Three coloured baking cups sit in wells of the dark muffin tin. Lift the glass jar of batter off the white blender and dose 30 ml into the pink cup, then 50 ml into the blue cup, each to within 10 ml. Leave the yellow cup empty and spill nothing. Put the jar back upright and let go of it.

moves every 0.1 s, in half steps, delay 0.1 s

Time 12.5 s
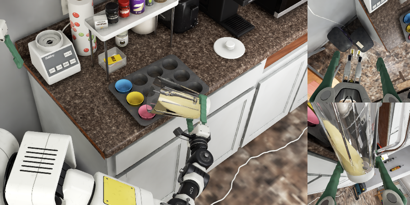C550 R552843535501500600535406500101e524805395 L383771516500600500599500489124e318693482

R500500500
hold
hold
hold
R499494498500500506500
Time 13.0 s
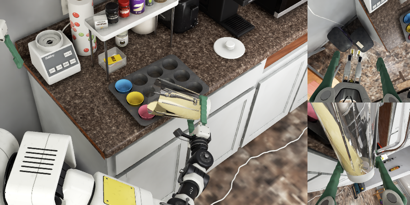C550 R552844535502500600535406500101e523805395 L383771516500600500599500489124e318692482

hold
hold
hold
R497492499
R497490499501500502500
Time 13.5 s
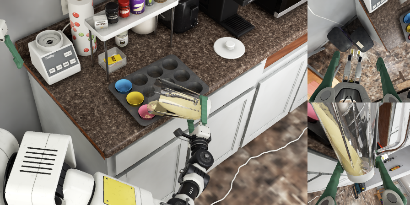C550 R552844535502501600536407500101e523805395 L383771516500600500599500489124e318693482

R497488499502500499500
R497486499502500499500
R497484499502500499500
R497482499501500497500
R499484498499500498500
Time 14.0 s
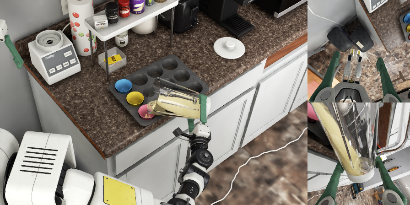C550 R552842535502500600532405499101e524804395 L383771516500600500599500489124e318693482

R500484500499498498500
R498486501502498499500
R497488499
hold
hold
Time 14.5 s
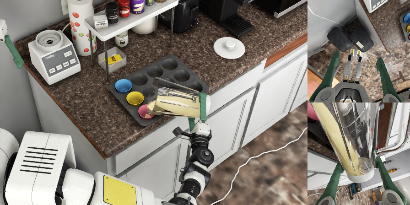C550 R552840535501500600528404500101e525802394 L383771516500600500599500489124e318693482

hold
hold
hold
R498494501
hold
